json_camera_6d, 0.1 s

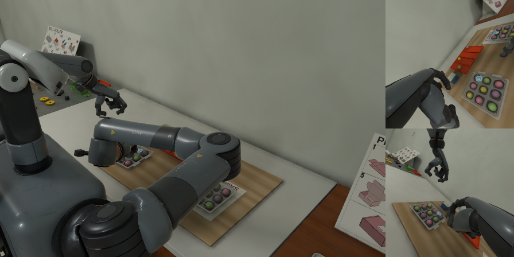R -226 96 1122, 4 59 80, 26 -78 57, 0, tips 35 77 95, 29 110 121, 6 40 64, -13 38 59. L -314 -54 1291, 1 87 49, -93 19 -32, 21, tips 17 -20 108, 26 -72 109, 6 -44 75, -13 -40 66. Camera 750, -1 -87 -49
{"right": {"position": [-0.226, 0.096, 1.122], "rotation": [-0.964, -0.190, 0.183, 0.262, -0.781, 0.567], "gripper": 0.000, "thumb": [0.035, 0.077, 0.095], "index": [0.029, 0.110, 0.121], "middle": [0.006, 0.040, 0.064], "ring": [-0.013, 0.038, 0.059]}, "left": {"position": [-0.314, -0.054, 1.291], "rotation": [0.375, 0.449, -0.811, -0.927, 0.186, -0.325], "gripper": 0.021, "thumb": [0.017, -0.020, 0.108], "index": [0.026, -0.072, 0.109], "middle": [0.006, -0.044, 0.075], "ring": [-0.013, -0.040, 0.066]}}

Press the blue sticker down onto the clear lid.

{"right": {"position": [-0.228, 0.093, 1.107], "rotation": [-0.964, -0.189, 0.185, 0.262, -0.779, 0.570], "gripper": 0.000, "thumb": [0.035, 0.077, 0.094], "index": [0.029, 0.109, 0.121], "middle": [0.006, 0.040, 0.064], "ring": [-0.013, 0.038, 0.059]}, "left": {"position": [-0.327, -0.063, 1.294], "rotation": [0.430, 0.438, -0.790, -0.903, 0.215, -0.372], "gripper": 0.021, "thumb": [0.017, -0.020, 0.107], "index": [0.026, -0.072, 0.109], "middle": [0.006, -0.044, 0.075], "ring": [-0.013, -0.040, 0.066]}}
